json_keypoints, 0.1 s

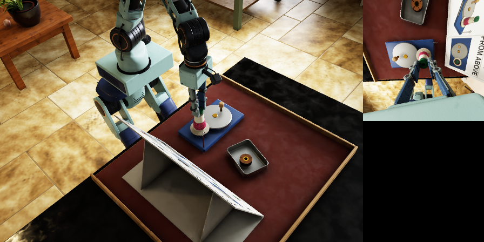R 497 -83 1076, 1 1 -100, 22 -98 0, 27. Base. Camera 1051 -626 1853, -52 44 -73, 70 71 -8
{"arm": {"points": [496.7, -83.7, 1195.6, 492.3, -60.1, 1075.7, 502.5, -105.9, 1075.5]}, "base": [0.0, 0.0, 0.000]}

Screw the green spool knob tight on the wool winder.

{"arm": {"points": [496.4, -85.1, 1195.6, 493.8, -64.1, 1075.7, 500.5, -104.7, 1075.5]}}
